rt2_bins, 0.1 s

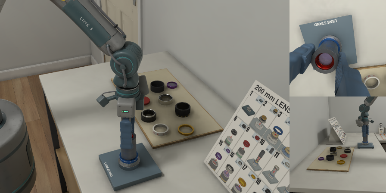R 447 -270 113, -1 1 -100, 45 89 0, 44. Base. Camera 172 -1038 757, 33 78 -53, 92 -40 0

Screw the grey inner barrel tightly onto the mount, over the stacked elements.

0 130 125 128 128 128 85 166 128 128 128
